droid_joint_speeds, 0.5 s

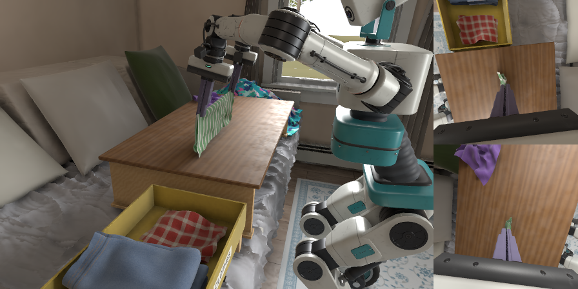R joints 112 33 -100 86 -81 87 -39, 553 -167 903, 21 0 -98, -98 -2 -21, 2. L joints 120 36 -110 89 104 -82 140, 545 198 903, 21 0 -98, 98 2 21, 2. Torso joints 203. Base. Camera 193 1060 1184, 30 -87 -39, -94 -33 2

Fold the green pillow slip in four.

[-0.04, 0.23, -0.08, 0.57, -0.25, -0.22, 0.36, 1.00, -0.01, 0.21, -0.09, 0.55, -0.30, 0.22, 0.37, 1.00, -0.001, 0.000, 0.000, 0.000]
